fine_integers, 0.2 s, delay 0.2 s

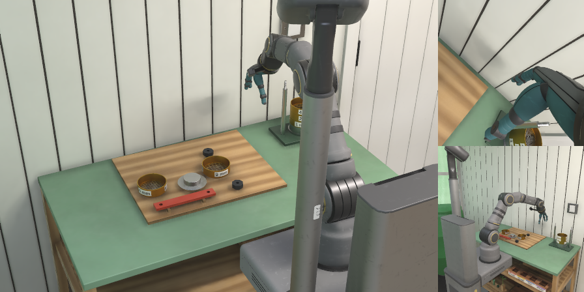R 612 -85 188, 0 0 -100, 100 -3 0, 81, tips 13 -15 101, 18 91 104, 3 94 103. Base. Camera -917 750 1096, 77 -36 -53, -43 -90 -1
61215,-8506,18819,22505,21869,-11,8060,1295,-1545,10094,1753,9061,10357,318,9410,10257,0,0,0

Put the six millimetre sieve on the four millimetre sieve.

58793,2450,15970,22519,21915,-35,8011,1270,-1555,10089,1798,9404,10114,323,9415,10251,4,-8,1
